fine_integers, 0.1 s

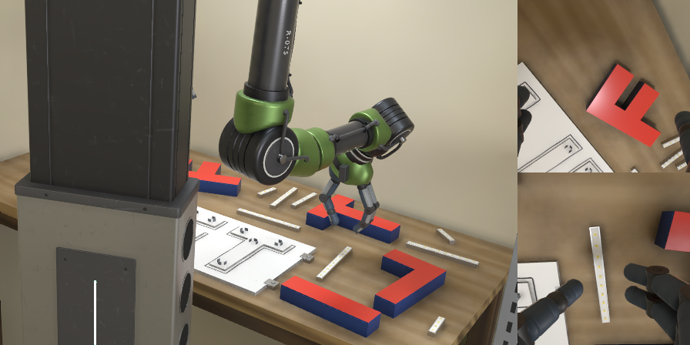R 341 -347 91, -2 -5 -100, -32 -95 5, 37, tips 0 -28 145, 12 26 146, -12 26 146. L 650 142 206, 16 -4 -99, 48 -87 12, 126, tips 0 75 145, 12 -74 147, -12 -74 147. Base. Camera -1185 -381 796, 92 14 -38, 18 -98 7
34149,-34723,9112,30465,-5026,-139,3688,0,-2755,14533,1151,2643,14643,-1151,2643,14643,64982,14168,20628,29504,7669,2252,12610,0,7519,14542,1151,-7410,14652,-1152,-7410,14652,0,0,0

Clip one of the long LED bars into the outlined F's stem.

34345,-34689,6653,30463,-5021,-121,3737,0,-2782,14538,1151,2616,14615,-1151,2616,14615,64975,14179,20636,29504,7668,2264,12610,0,7519,14542,1152,-7410,14652,-1151,-7410,14652,4,2,1
